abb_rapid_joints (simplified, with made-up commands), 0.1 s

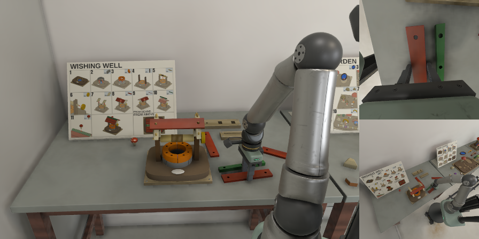R joints 81 15 27 137 -13 30 -80, 224 -279 913, 0 0 -100, 60 -80 0, 41. Torso joints 519. Camera 71 585 1611, 40 -78 -48, -89 -45 -1
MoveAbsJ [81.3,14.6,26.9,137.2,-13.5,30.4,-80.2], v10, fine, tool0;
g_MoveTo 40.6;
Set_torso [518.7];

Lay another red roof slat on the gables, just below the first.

g_MoveTo 25.6;
